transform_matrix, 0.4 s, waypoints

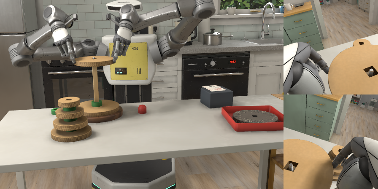R 583 -177 1037, -6 36 -93, 98 18 1, 47, tips 11 7 134, 15 93 136, 7 47 75, -11 44 66. L 546 -17 1034, 11 -37 -92, -96 -29 0, 47, tips 11 -7 134, 15 -93 135, 7 -47 76, -11 -44 67. Base. Camera 1947 223 1240, -96 -8 -25, -8 100 -2
right matrix: -0.171 0.984 -0.058 0.583 0.916 0.181 0.359 -0.177 0.363 0.008 -0.932 1.037; gripper: 0.047; thumb: 0.011 0.007 0.134; index: 0.015 0.093 0.136; middle: 0.007 0.047 0.075; ring: -0.011 0.044 0.066
left matrix: 0.263 -0.958 0.112 0.546 -0.883 -0.286 -0.372 -0.017 0.388 -0.001 -0.922 1.034; gripper: 0.047; thumb: 0.011 -0.007 0.134; index: 0.015 -0.093 0.135; middle: 0.007 -0.047 0.076; ring: -0.011 -0.044 0.067
base: 0.000 0.000 0.000

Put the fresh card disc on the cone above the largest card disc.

right matrix: -0.172 0.983 -0.069 0.581 0.912 0.185 0.366 -0.175 0.373 -0.001 -0.928 1.029; gripper: 0.032; thumb: 0.011 0.010 0.134; index: 0.017 0.089 0.136; ring: -0.011 0.044 0.067
left matrix: 0.262 -0.958 0.114 0.546 -0.882 -0.286 -0.375 -0.019 0.392 -0.003 -0.920 1.026; gripper: 0.032; thumb: 0.012 -0.013 0.134; index: 0.017 -0.089 0.135; middle: 0.007 -0.047 0.075
